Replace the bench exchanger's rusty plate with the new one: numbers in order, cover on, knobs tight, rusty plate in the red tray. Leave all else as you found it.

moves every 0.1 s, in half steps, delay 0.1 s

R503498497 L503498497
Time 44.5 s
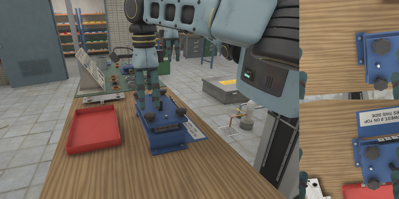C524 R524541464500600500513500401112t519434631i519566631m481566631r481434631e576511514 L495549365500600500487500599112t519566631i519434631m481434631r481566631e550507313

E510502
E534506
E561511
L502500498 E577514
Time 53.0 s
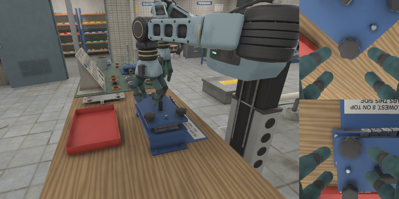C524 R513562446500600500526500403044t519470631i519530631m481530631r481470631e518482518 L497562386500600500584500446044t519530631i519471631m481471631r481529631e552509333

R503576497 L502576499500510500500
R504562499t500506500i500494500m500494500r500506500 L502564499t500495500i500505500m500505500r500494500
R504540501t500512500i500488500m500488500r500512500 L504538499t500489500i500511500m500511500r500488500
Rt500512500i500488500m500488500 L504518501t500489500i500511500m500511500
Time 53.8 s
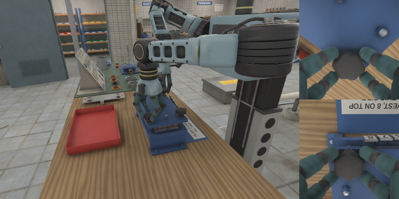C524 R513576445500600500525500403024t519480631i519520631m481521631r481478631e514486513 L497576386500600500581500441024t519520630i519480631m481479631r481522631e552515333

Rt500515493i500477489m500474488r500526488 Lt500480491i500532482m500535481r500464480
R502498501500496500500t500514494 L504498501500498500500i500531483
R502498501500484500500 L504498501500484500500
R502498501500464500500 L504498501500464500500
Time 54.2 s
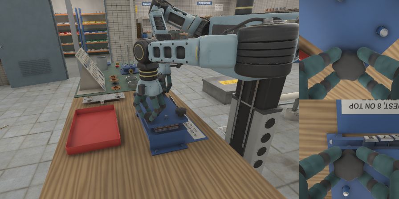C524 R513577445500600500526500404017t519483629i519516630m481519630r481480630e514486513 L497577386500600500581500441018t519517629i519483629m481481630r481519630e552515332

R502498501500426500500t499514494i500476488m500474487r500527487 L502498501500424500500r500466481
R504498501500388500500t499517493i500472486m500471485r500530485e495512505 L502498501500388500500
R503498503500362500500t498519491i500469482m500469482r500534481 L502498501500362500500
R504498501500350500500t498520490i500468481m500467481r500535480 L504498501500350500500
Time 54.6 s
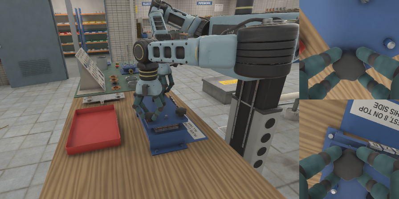C524 R513577445500600500563500423016t520484629i519517630m481518630r481481630e513488514 L497577386500600500598500480016t520516628i519484629m481481630r481519630e552515333

R504498501500346500500t498518492i500471484m500470484r500532483 L504498501502346501500e501496502
R502498501500346500500t499519491i500470483m500469482r500533482 L504498501499346502500
R504498501499346502500t499520491i500468482m500467481r500534481e497516505 L504498501499346502500
R504498499499346502500 L506498502500346500500
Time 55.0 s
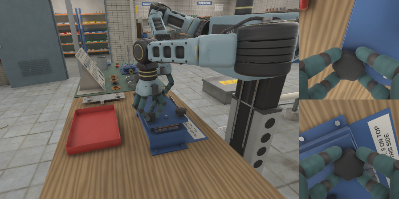C524 R513577445500600500600500497016t520484629i519516629m481518630r481481630e512491516 L497577386500600500580500560016t520515628i519484629m481481630r481519630e552515333

R504498499500346500500 L506498502502346501500
R504498499500346500500 L506498502500344500500
R504498499500346500500e495512503 L506498502499344502500
R504498499500344500500 L506498502499346502500
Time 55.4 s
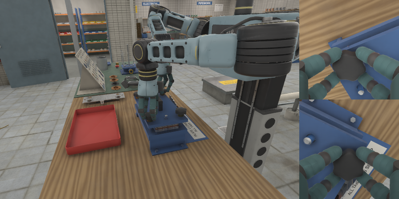C524 R513577445500600500568500573016t520484629i519516629m481517630r481481630e512493517 L497577385501600500506500600016t520515628i519484629m481481630r481519630e552514332

R504498499500344500500 L505498503499346502500
R504498499500346500500i501468482m501467481r501535480 L505498503500346500500e497498503
R506498500498346499500 L505498503500346500500
R506498500498346499500 L505498503500346500500
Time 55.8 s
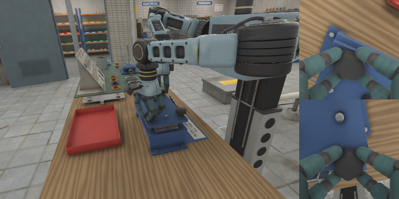C524 R512577445501600501489499599016t520484629i519516629m481517630r481481630e511495517 L497576385500600500428500570016t520515628i519484629m481481630r481519630e552514332

R506498500498344499500e499510502 L505498503499346502500
R506498500500344500500 L505498503499346502500e499494502
R506498500500346500500 L505498505500346500500
R506498502500346500500e498510501 L503498505500346500500
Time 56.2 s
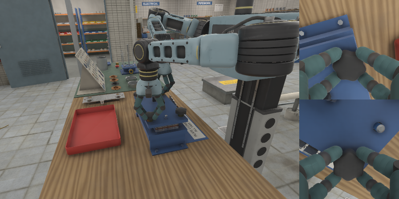C524 R512577445500600501417500556016t520484629i519517630m481518630r481481630e511497518 L497576385500600500400500492016t520516628i519484629m481482630r481519630e552514332

R506498502498346499500t498519491i501468481m501467480r501534480 L503498505500346500500
R506498502500346500500i501468481m501467481r501534480 L503498503500346500500
R506498502500346500500i501468481m501467481r501534480e498508501 L503498503500346500500
R506498502500346500500i501468481m501467481r501534480 L501498502500346500500
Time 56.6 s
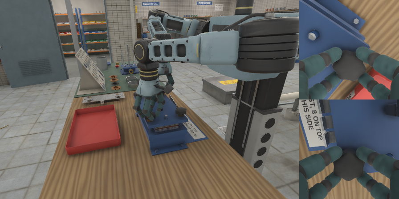C524 R513576445500600500403500474016t520484629i519517629m481518630r481481630e510499518 L497576385500600500441500419016t520516628i519484629m481482630r481519630e552513332

R506498502501344498500i501468481m501467480r501534480 L501498502500344500500
R505498503501352498500t499514494i501475487m501474487r501527487e499506504 L501498502500352500500m500532482
R503498503500384500500t500505499i500491497m500491497r500510497 L501498502501384498500t499490496i500521490m500524489r500474488
R503498503500426500500t500499500i500501500m500501500r500499500 L502498501501426498500t499503501i500503499m500506498r500493498
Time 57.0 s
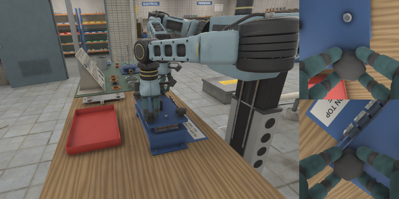C524 R513576445500600500454500411016t520484629i519517630m481518630r481481630e510500519 L497576386500600500521500402016t520516628i519484629m481482630r481519630e552513332

R504498501500462500500t500497500i500503500m500503500r500497500 L502498501500462500500t499512503i500489502m500492501r500507501
Rt500495500i500504500m500504500r500495500 L502498501500484500500t499513503i500487502m500490501r500509501
Rt499490500i500508500m500508500r500491500 Lt499512502i500486502m500489501r500509501
Rt498489501i500510500m500509500r500490500 Lt499505501i500492501m500493501
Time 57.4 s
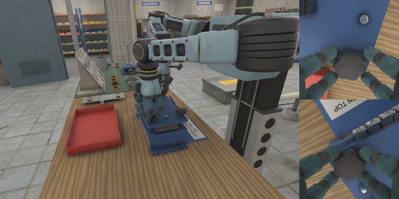C524 R513576445500600500477500403025t520480630i519521630m481522630r481477630e510500519 L497576386500600500543500410036t519527631i519475631m481475631r481526631e552513333

Rt499493501i500507501r500495500 Lt499500500i500498500m500498500r500502500
Ri500503501m500503501r500499501
R502500501500526500500m500500501 L502500501500526500500m500501500r500499500
R502500501500572500500 L502500501500574500500i500501500
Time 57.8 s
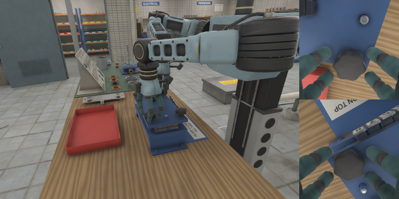C524 R513576445500600500476500403041t519471631i519529631m481530631r481471631e510500519 L497576386500600500543500410042t518529631i519470631m481471631r481529631e552513333

R502500501500614500500m500499500e501492498 L502500501500618500500
R502498501500640500500 L504498501500644500500
R502498501500650500500 L504498501500654500500
R502498501500654500500 L504500501500658500500e497496503
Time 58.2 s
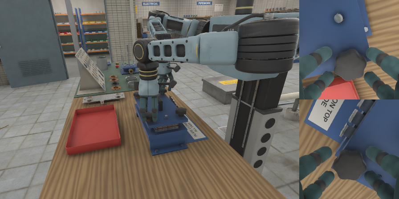C524 R513576445500600500425500433041t519471631i519529631m481529631r481472631e510500518 L497576386500600500483500402042t518529631i519471631m481471631r481529631e552513333

R502500501500656500500 L502500501500660500500
R502500501500656500500e501488496 L502500501500660500500
R502500501500656500500 L502498501500660500500
R502498501500656500500 L502498501500660500500
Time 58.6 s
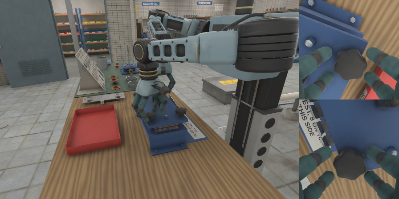C524 R513576445500600500401500514041t519471631i519529631m481529631r481472631e510499518 L497576386501600500413500451041t518529631i519471631m481471631r481529631e552513333

R504498501500656500500e503488497 L502498501500660500500
R504498501500656500500 L502500501500660500500
R502498501500656500500 L502500501500660500500
R502500501500656500500e502488492 L502498501502660501500
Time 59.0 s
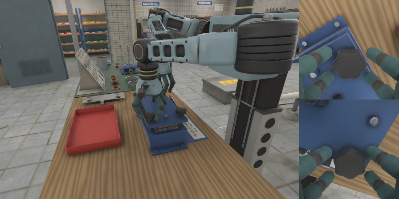C524 R513576445500600500447500585041t519471631i519529631m481529631r481472631e511497518 L497576386501600500407501537041t518529631i519471631m481471631r481529631e551514333

R502500501500656500500 L502498501502660501500
R502500501500656500500 L502498499502660501500
R502498501500656500500e503486495 L502498499499660502500
R502498501500656500500 L502500501499660502500
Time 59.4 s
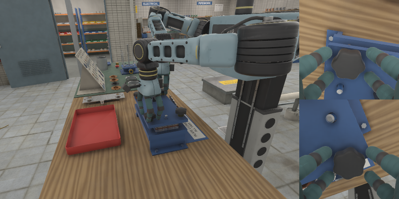C524 R513576445500600499530501595041t519471631i519529631m481529631r481472631e511495517 L497576386500600500471500596041t518529631i519471631m481471631r481529631e552514333

R502498501500656500500 L502500501500660500500e500500500
R502500501500656500500 L504500501500660500500
R502500501501656498500e503484488 L502498501500660500500
R502500501501656498500 L502498501500660500500
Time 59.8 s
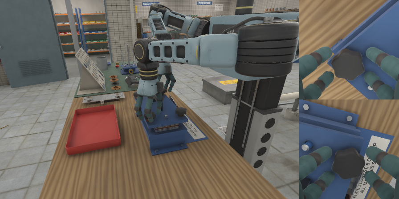C524 R513576445500600499592500538041t519471631i519528631m481529631r481472631e512492517 L497576386500600500556500583041t518529631i519471631m481471631r481529631e552515333

R502498501500656500500 L502498501500660500500
R502498501500656500500 L502500501500660500500
R502498501500656500500e505480487 L502500501500660500500e498498501
R502500501500656500500 L502500501500660500500
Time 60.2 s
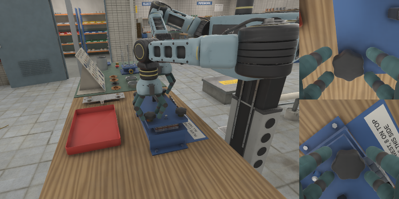C524 R513576445500600500589500454041t519471631i519528631m481529631r481472631e513490515 L497576386500600500600500508041t518529631i519471631m481471631r481529631e552515332

R502500501500630500500t500511501i500488500m500488500r500512500 L502498501500632500500t500487500i500512500m500512500r500488500
hold
R502498501500534500500t500508500i500492500m500492500r500508500 L502498501500534500500t500496500i500503500m500503500r500497500
R502498501500504500500t500504498i500491497m500491497r500510496 L502498501500504500500t500493497i500513496m500512496r500487496
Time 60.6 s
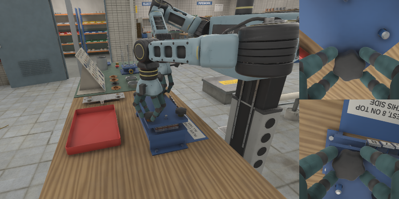C524 R513576445499600500543500410024t519480632i519520631m481521632r481479632e513487514 L497576386500600500584500445024t518519632i519479631m481479632r481522632e552515332

R502498501500468500500t500512494i500479491m500477490r500524489 L502500501500468500500t500484492i500525488m500526488r500472487
R502498501500420500500t499515493i500475488m500473487r500528487 L502500501500420500500t500475487i500536479m500537479r500461478
R502498501500380500500r500528487e496512509 L502498501500380500500i500534480m500536479
R502496501500358500500t499514495i500475488m500473487r500529486 L502496501500358500500t500478489i500533481
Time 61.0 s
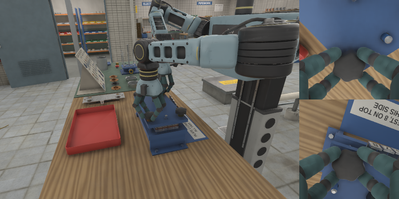C524 R513576445500600500562500422018t519483629i519517630m481519631r481480631e513488514 L497577386500600500594500466018t519517629i519483630m481481630r481519630e552515332

R502496501500348500500t499516493i500472485m500469484r500533482 L504496501500348500500t499479490
R502496499500346500500t499518492i500470483m500466481r500536480 L504496501500346500500e499494502
R502496499500344500500t499519491i500468481m500465479r500537478 L504496501500344500500
R504496499500344500500 L504496501500344500500
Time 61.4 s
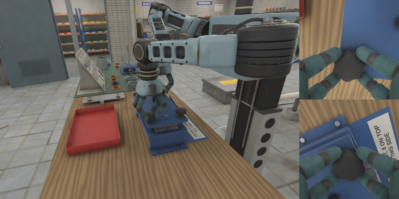C524 R513577446500600500600500494017t519484629i519517630m481519630r481480631e512490516 L497577386500600500589500546017t520516629i519483630m481481630r481519630e552515332

R504496499499344502500r500537478e497514503 L504496501502344501500
R504496499499344502500 L504496501502344501500
R504496499499342502500 L506496502499344502500e499494502
R507496498500342500500 L506496502500344500500
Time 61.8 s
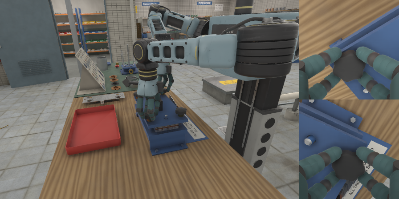C524 R512576446500600500569500572016t519484629i519516630m481519630r481480631e512493517 L497576386500600500522500598017t520516629i519483630m481481630r481519630e552515332

R506496500500344500500e496512501 L506496502500344500500
R506496500500344500500 L506496502500344500500
R506496500500344500500 L506496502499344502500
R508496500500344500500e496510499 L505496503499344502500
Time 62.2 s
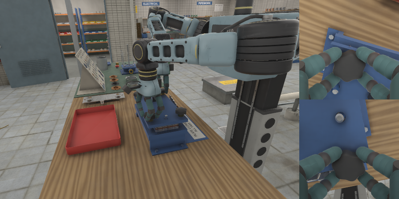C524 R512576445501600500489500599016t519484629i519516630m481519630r481480631e511495518 L497576385500600500439500580017t520516629i519483630m481481630r481519630e552514332

R508496500499344502500e498508501 L505496503499344502500
R508496500499342502500t499517492i500469482m500465480e498508501 L505496503500344500500
R508496502498342499500e498510501 L505496503500342500500
R508496502500344500500e498510501 L505496503500342500500t498480491i501533481m501536479r501464478
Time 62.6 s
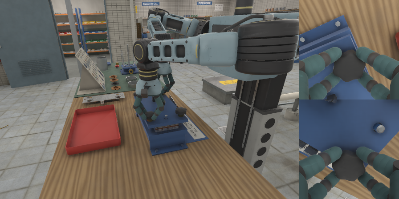C524 R512576445500600501417500556016t519484629i519516630m481519630r481480631e511497518 L497576385500600500400500505017t520516629i519483630m481481630r481519630e552513332

R506496502500344500500e498510501 L505496503500344500500
R505496503500344500500 L503496503500344500500
R505496503500344500500 L503496505500344500500i501532482m501536480r501464479
R505496503500344500500e498508506 L503496505500344500500i501532482m501536480r501464479
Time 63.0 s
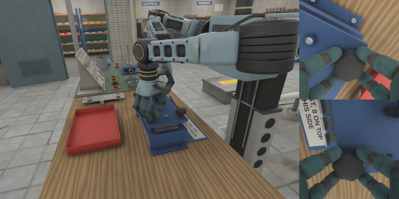C524 R513576445500600501404500473016t519484629i519516630m481519630r481480631e510499518 L497576385500600500432500427017t519516629i519483630m481481630r481519630e552513332

R505496503500344500500 L503496505500344500500i501532482m501536480r501464479
R503496503501342498500 L503496503500344500500i501532482m501536480r501464479
R503496503501364498500t500509497i500483493m500481492r500520492 L501496502500366500500t499490496i501517493m501520492r501480492
R503496503501404498500t500499500i500501500m500501500r500501500 L501496502500404500500t500501500i500499500m500500499r500499500
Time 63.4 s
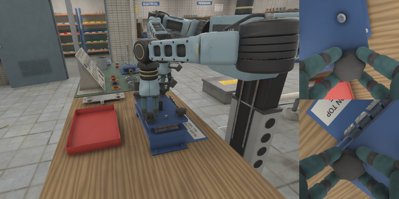C524 R513576445499600501459500409016t519484629i519516630m481519630r481480631e510500519 L497576385500600500511500401017t519516629i519483630m481481630r481519630e552513332

R503496503500444500500t500498500i500502500m500502500r500498500 L501496502500444500500t500502500i500498500m500498500r500502500
Rt500496500i500504500m500504500r500496500e501496498 Lt500503500i500496500m500496500r500503500
Rt499492501i500507500m500506500r500493500 Lt500508500i500492500m500493500r500507499
Rt499489501i500509500m500507500r500493499 Lt499509501i500490501m500491501r500507500
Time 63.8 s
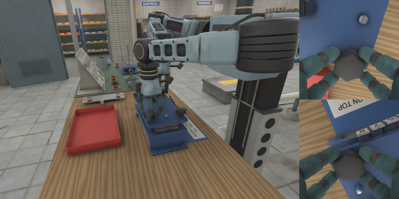C524 R513576445499600500490500400024t520481629i519521630m481523631r481477631e510501519 L497576386500600500543500410024t520520630i519480630m481478630r481523631e552513332

Rt499492502r500495500 Lt499508501m500494501r500506500
Rm500503500r500498500 Lt499504501i500496501m500498501r500502501
R502500501500508500500 L504500501500508500500
R502500501500550500500 L504500501500548500500e497496503
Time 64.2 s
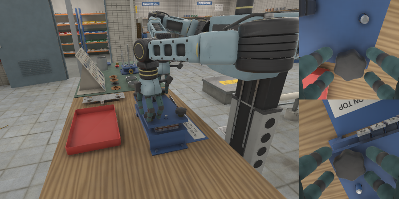C524 R513576445500600500491500400041t519471631i519529630m481529631r481471631e510501519 L497576386500600500543500410041t519529631i519472631m481471631r481529631e552513333

R502500501500598500500i500500501 L502500501500596500500
R502498501500634500500 L502498501500634500500
R502498501500650500500e501490496 L502498501500652500500
R502498501500656500500 L502498501500658500500
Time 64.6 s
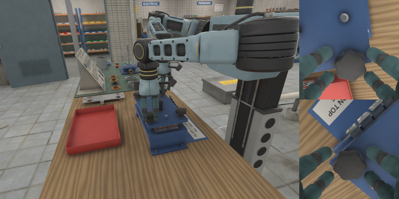C524 R513576445500600501442501418041t519471631i519529631m481529631r481471631e510500519 L497576386500600500493500400041t519529631i519471631m481472631r481529632e552513333

R502498501500660500500 L502498499500658500500
R502500501500660500500e502488499 L502500499500658500500
R502500501499660502500 L502500501500660500500
R502500501499660502500 L502498501499660502500
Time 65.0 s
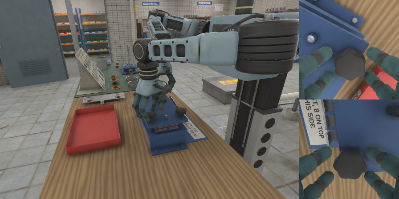C524 R513576445501600501400501493041t519471631i519529631m481529631r481471631e510499518 L497576386500600500419501442041t519529631i519471631m481472631r481529632e552514332

R504498501500660500500 L502498501499660502500e497496503
R502498501500660500500 L504498501499660502500
R502498501500660500500e502488494 L504498501500660500500
R502500501500660500500 L504498501500660500500
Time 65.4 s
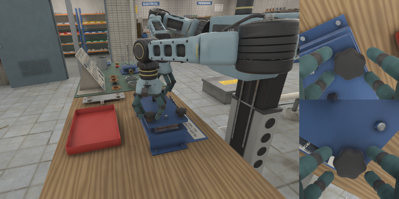C524 R513576445501600500432500573041t519471631i519529631m481529631r481471631e511497518 L497576386500600500404500527041t519529631i519471631m481472631r481529632e552514333

R502500501500660500500 L502500501500660500500
R502500501500660500500e503486495 L502500501500660500500
R502498501500660500500 L502498501500660500500
R502498501500660500500 L502498501500660500500
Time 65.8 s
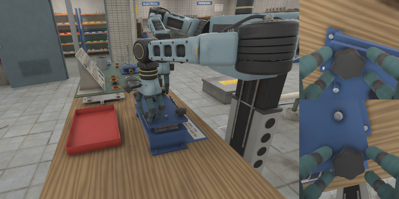C524 R513576445500600500514500599041t519471631i519529631m481529631r481471631e511495518 L497576386500600500460500592041t519529631i519471631m481472631r481529632e552514333

R504498499500660500500e503484490 L502498501500660500500
R502498501502660501500 L502500501502660501500
R502500501500660500500 L502500501502660501500
R502500501500660500500e504482491 L502500499500660500500
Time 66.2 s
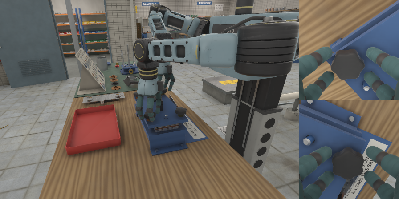C524 R513576445500600500586500551041t519471631i519529631m481529631r481471631e512493517 L497576386500600500547500588041t518529631i519471631m481472631r481529632e552514333

R502500501500660500500 L502498499500660500500
R502498501501660498500 L502498501500660500500e500498500
R502498501500660500500 L502498501500660500500
R502498501500660500500 L502498501500660500500
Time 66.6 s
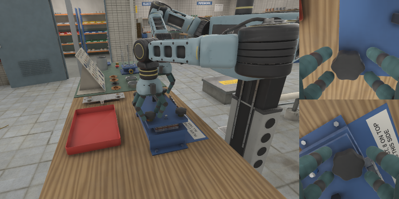C524 R513576445500600500594500465041t519471631i519529631m481529631r481471631e513490515 L497576386500600500598500519041t518529631i519471631m481472631r481529632e552515332

R502500501500652500500t500506500i500494500m500495500r500506500e505480487 L502500501500650500500t500494500i500506500m500507500r500493500
R502500501500608500500t500512500i500488500m500489500r500512500 L502500501500606500500t500488500i500512500m500512500r500488500
R502500501500556500500t500512500i500488500m500489500r500512500 Lt500488500i500512500
R502498501500516500500t500504499i500494499m500496500r500505499 L502498501500516500500t500494498i500511497m500511497r500489497
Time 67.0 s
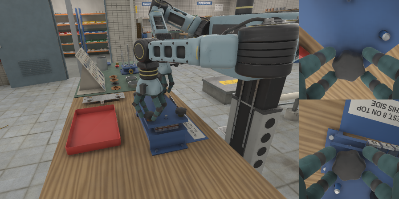C524 R513576445500600500545500411027t519479631i519522631m481523631r481477631e513487514 L497576386500600500585500448027t519521631i519478631m481478632r481522632e552515332

R504498501500488500500t500509496i500485494m500485495r500516494 L502498501500488500500t500489495i500520491m500522490r500478490
R504498501500444500500t500516492i500474487m500474488r500527487 L502498501500444500500t500486493i500524488m500527487r500472486
R502498499500400500500t500516493e497508505 L504498501500400500500e499494502
R504496499500366500500i500477489 L504496501500368500500r500472487
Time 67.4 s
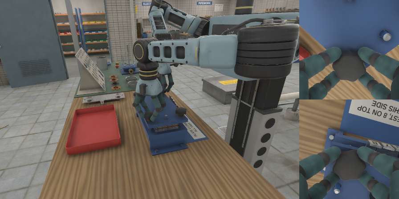C524 R513576445500600500556500417018t519483630i519517630m481519630r481480630e513487514 L497576386500600500591500458019t519518630i519483630m481481631r481520631e552515332

R504496501500352500500t499516493i500474487m500473487r500529486 L504496501500352500500t499485493i500525487m500530484r500469484
R504496501500346500500t499518491i500471484m500470484r500532483 L504496501500346500500t499482492i500529484m500533481r500466481
R504496501500344500500t499521490i500468482m500467482r500535480 L504496501500344500500t499480491i500532482m500536479r500463478
R504496499500344500500 L504496501499344502500t499481491
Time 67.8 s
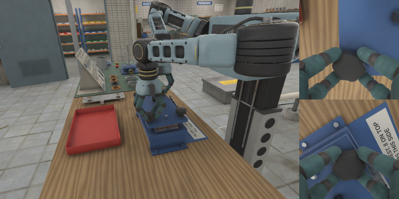C524 R513576445500600500599500483017t519483629i519517630m481518630r481481630e513490515 L497576386500600500593500537018t519517629i519483630m481481631r481520631e552515333

R504496499500344500500e495516505 L506496502499344502500i500532481r500464479
R504496499500344500500e496508499 L506496502499344502500e500494500
R504496499499344502500 L506496502502344501500
R506496500498344501500 L506496502502344501500
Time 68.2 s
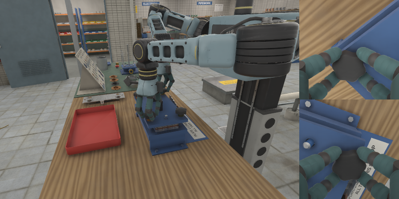C524 R513576445501600500577499564017t520483629i519517630m481518630r481481630e512492516 L497576386500600499532500595017t519516629i519483630m481481631r481519631e552515333

R506496500498344501500 L506496502500344500500
R506496500500344500500 L506496502499344502500
R506496500500344500500 L505496503499344502500
R506496500500344500500e497510503 L505496503499344502500e496494499
